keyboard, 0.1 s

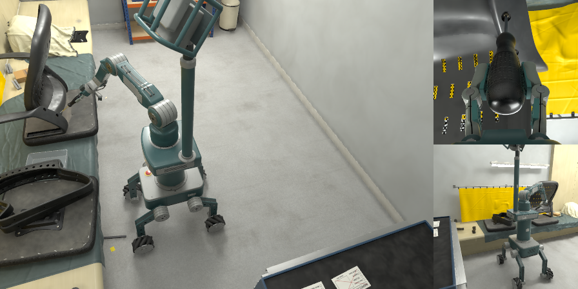R -775 1236 1386, -76 59 -26, 30 -3 -95, 31. Base. Camera 1569, 7 75 65, 100 -9 0

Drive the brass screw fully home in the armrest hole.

> a2 f3 s2 k1 e1 x31
